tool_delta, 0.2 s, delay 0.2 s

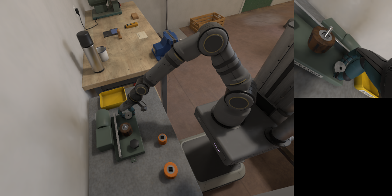R -173 626 417, 0 100 0, -99 0 -11, 34, tips 12 14 105, 18 60 105, 3 61 105. Base. Camera 672, -8 76 64, 99 11 0

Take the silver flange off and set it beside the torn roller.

R500500500500500499509t500494500i500506500m500506500 B500500500
